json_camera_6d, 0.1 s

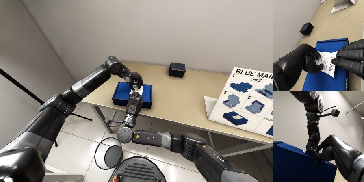R -6 24 545, 19 -42 89, 21 -87 -46, 0, tips 15 39 124, 16 53 125, 7 44 69, -10 41 61, -21 41 55. L -2 -21 598, 3 67 74, -86 39 -32, 22, tips 16 -28 124, 21 -63 125, 4 -66 125, -12 -68 122, -28 -70 110. Base. Head 6 41. Camera 1313, -1 -68 -74
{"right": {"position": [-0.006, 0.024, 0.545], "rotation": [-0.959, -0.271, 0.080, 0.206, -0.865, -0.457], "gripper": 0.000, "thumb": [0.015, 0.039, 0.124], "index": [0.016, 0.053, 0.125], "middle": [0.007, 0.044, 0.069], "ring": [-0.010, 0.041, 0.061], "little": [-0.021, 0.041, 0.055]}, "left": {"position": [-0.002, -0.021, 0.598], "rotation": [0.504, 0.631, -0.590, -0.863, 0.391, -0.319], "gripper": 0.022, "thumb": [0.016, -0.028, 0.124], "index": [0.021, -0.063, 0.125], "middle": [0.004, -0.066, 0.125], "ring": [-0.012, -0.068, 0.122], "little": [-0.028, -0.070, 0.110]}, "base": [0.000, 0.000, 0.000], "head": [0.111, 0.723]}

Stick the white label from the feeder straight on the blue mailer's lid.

{"right": {"position": [-0.006, 0.024, 0.545], "rotation": [-0.959, -0.271, 0.080, 0.207, -0.865, -0.457], "gripper": 0.000, "thumb": [0.016, 0.042, 0.123], "index": [0.016, 0.051, 0.124], "middle": [0.007, 0.044, 0.069], "ring": [-0.010, 0.041, 0.061], "little": [-0.021, 0.041, 0.055]}, "left": {"position": [-0.002, -0.016, 0.604], "rotation": [0.504, 0.630, -0.591, -0.863, 0.390, -0.320], "gripper": 0.020, "thumb": [0.016, -0.031, 0.123], "index": [0.021, -0.064, 0.125], "middle": [0.004, -0.067, 0.125], "ring": [-0.012, -0.068, 0.122], "little": [-0.028, -0.070, 0.109]}, "base": [0.000, 0.000, 0.000], "head": [0.111, 0.723]}
